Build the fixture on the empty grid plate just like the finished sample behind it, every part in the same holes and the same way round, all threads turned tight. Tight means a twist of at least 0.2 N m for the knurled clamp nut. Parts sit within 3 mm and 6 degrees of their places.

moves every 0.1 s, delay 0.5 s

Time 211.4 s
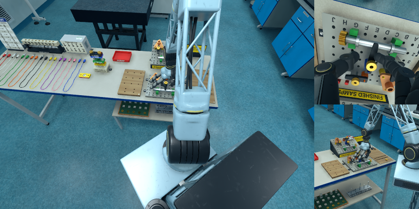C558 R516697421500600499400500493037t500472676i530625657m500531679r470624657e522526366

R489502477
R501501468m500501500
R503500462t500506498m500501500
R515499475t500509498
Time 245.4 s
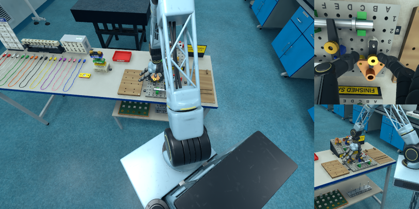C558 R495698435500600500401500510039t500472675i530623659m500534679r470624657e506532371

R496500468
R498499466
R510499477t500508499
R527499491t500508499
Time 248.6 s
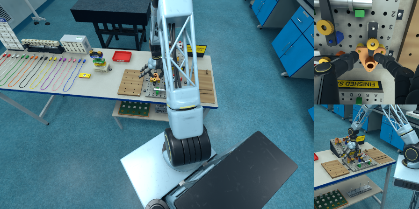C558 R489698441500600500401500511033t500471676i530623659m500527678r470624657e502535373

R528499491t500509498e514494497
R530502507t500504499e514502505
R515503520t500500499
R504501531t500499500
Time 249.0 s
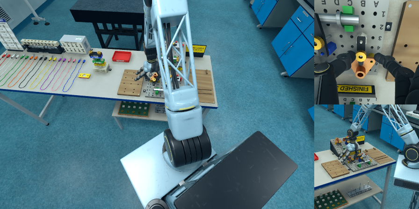C558 R486698430500600501401500511039t500465677i530623659m500527678r470624657e499531369

R503499536
R489498527m500492499
R471499510
R470500489t500499500m500499500
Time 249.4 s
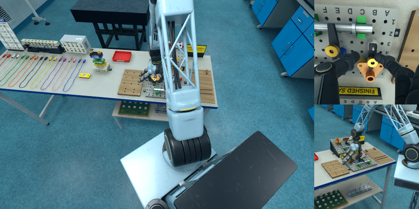C558 R494698433500600500401500510038t500472675i530623659m500533679r470624657e505531370

R485503474
R496501468
R497500466
R510499477t500508499
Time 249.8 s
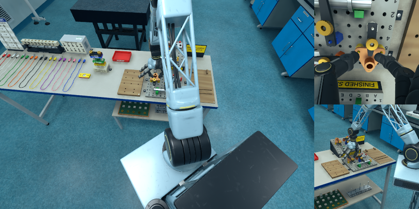C558 R489698441500600500401500511032t500471676i530623659m500526678r470624657e502535373

R528499491t500508499
R530501507t500504500
R515502520t500501500
R504501530t500499500
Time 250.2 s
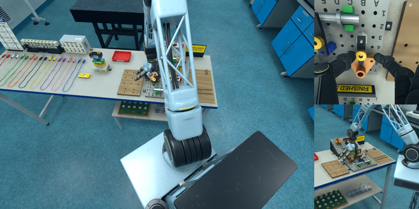C558 R486698431500600501401500511038t500465677i530623659m500526678r470624657e499531369

R503499536m500494499
R494498526m500492498
R479499508
R475501487m500499500
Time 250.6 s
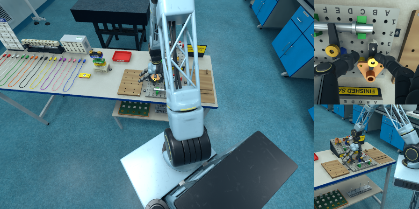C558 R494698433500600500401500510038t500472676i530623659m500533679r470624657e505531370

R484502474m500501501
R495500470
R500498472
R511499480t500504499e504491491
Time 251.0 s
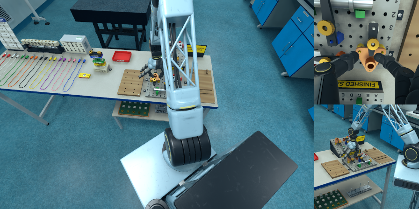C558 R491698440500600500401500511032t500471676i530623659m500526678r470624657e503535373

R523500491
R522501507t500501500
R511502521
R504501531
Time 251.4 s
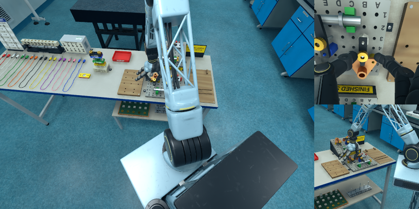C558 R487698430500600501401500511035t500468676i530623659m500527678r470624657e501531369

R503499536m500493498
R493498525m500491498
R477499508m500496499
R475501487
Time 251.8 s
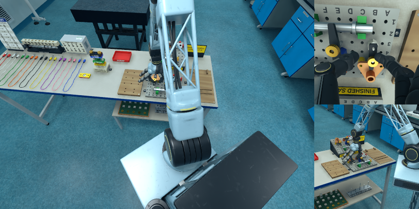C558 R494698433500600500401500510040t500471676i530623659m500534680r470624657e505531370

R485502474m500501500
R497500470
R500498472
R511498481t500504499
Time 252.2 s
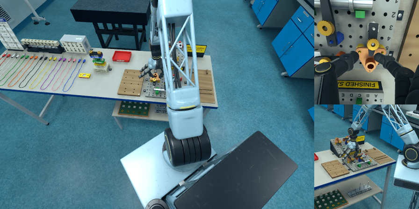C558 R489698440500600500401500511032t500471676i530623659m500526678r470624657e503535373

R523499491
R522501506t500501500
R510503520
R503501531
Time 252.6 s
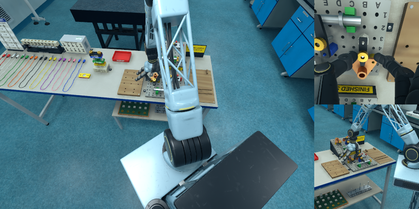C558 R488698430500600501401500511034t500469676i530623659m500527678r470624657e501531369

R504499537m500495499
R494498526m500491499
R477499508m500496499
R474501487m500499500
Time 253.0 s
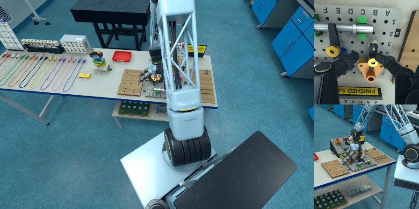C558 R494698431500600500401500510038t500471676i530623659m500532679r470624657e505531370

R485502475
R497500470m500501500
R500498471
R510498479t500504499
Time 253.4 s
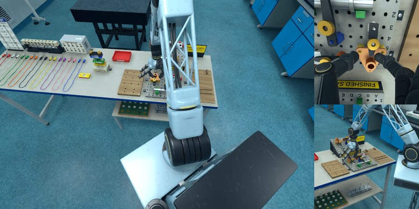C558 R489698440500600500401500511032t500471676i530623659m500526678r470624657e504535373

R523499491
R522502507e509502505
R511503520
R503501531
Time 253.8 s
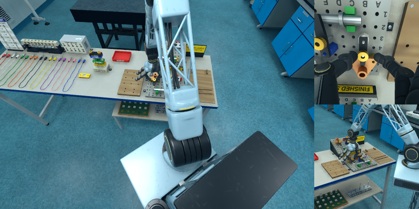C558 R487698430500600501401500511035t500469677i530623659m500527678r470624657e501531369

R504499537t500499500
R498498526t500499500m500491499
R486499507t500499500
R483500487t500501500m500499500
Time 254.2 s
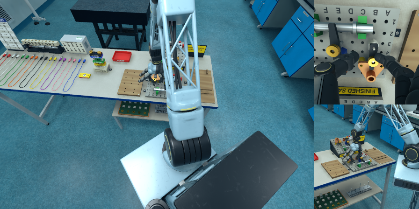C558 R494698432500600500401500510039t500471676i530623658m500533679r470624657e505531370

R490502476500497500500t500501500
R498502480500482500500
R500501491500466500500
R500501499500457500500
